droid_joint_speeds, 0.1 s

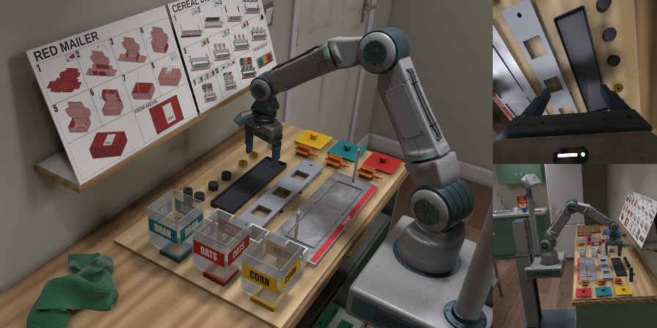R joints 17 32 16 96 -10 54 -74, 588 -47 138, 0 0 -100, 97 -23 0, 98. Torso joints 481. Base. Camera -115 1111 967, 46 -71 -54, -82 -57 4

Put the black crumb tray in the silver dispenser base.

[-0.03, 0.38, 0.05, -0.27, -0.22, -0.09, -0.44, 0.11, 0.000, 0.000, 0.000, 0.00]
